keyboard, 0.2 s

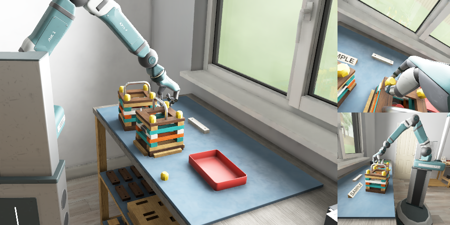R 8 539 1405, -15 97 18, 97 11 20, 13, tips 15 26 125, 15 64 126, 7 44 74. Base. Camera 714, 1 38 92, 100 -3 0

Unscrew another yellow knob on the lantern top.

> w1 k11 q22 l5 x13 thumb 2 17 -8 index 3 -15 -9 middle 0 0 -2
